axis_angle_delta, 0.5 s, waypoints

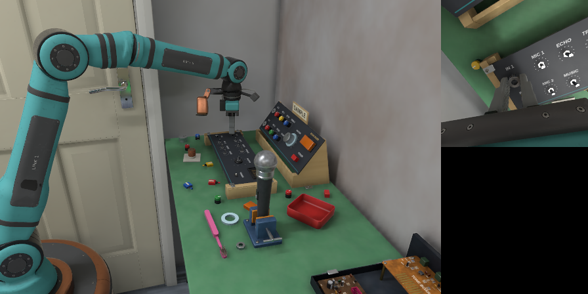R 687 459 66, 0 0 -100, 6 -100 0, 19. Camera 730 -729 571, -7 90 -44, 100 7 -1

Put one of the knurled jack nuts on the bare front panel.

position: 0.1 0.1 -0.9; gripper: 0.0
